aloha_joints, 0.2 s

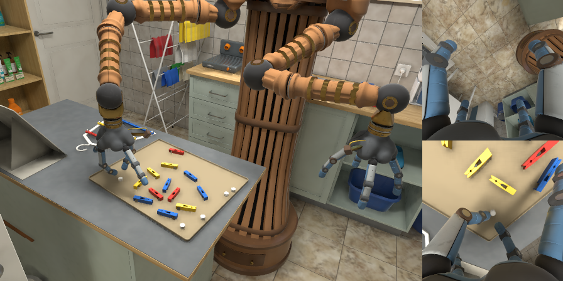R joints 53 93 -120 87 96 -60 52, 713 -424 59, -1 0 -100, 94 -35 -1, 20, tips 0 -20 179, 145 0 158, 0 19 178, -146 0 158. L joints -41 71 92 117 -72 -97 16, 580 376 150, 0 0 -100, 0 -100 0, 195, tips 0 110 179, 110 0 179, 0 -110 179, -110 0 179. Torso joints 455. Base. Camera 1440 141 704, -83 -25 -50, -32 94 6
[-0.721, 1.245, 1.600, 2.034, -1.262, -1.690, 0.271, 1.00, 0.000, 0.110, 0.179, 0.110, 0.000, 0.179, 0.000, -0.110, 0.179, -0.110, 0.000, 0.179, 0.919, 1.630, -2.100, 1.512, 1.673, -1.048, 0.905, 0.10, 0.000, -0.020, 0.179, 0.145, 0.000, 0.158, 0.000, 0.019, 0.178, -0.146, 0.000, 0.158, 0.455, 0.000, 0.000, 0.000]

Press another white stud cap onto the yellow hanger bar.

[-0.720, 1.245, 1.600, 2.033, -1.262, -1.690, 0.272, 1.00, 0.000, 0.110, 0.179, 0.110, 0.000, 0.179, 0.000, -0.110, 0.179, -0.110, 0.000, 0.179, 0.920, 1.623, -2.102, 1.509, 1.665, -1.040, 0.905, 0.11, 0.000, -0.020, 0.179, 0.145, 0.000, 0.158, 0.000, 0.020, 0.178, -0.146, 0.000, 0.158, 0.455, 0.000, 0.000, 0.000]
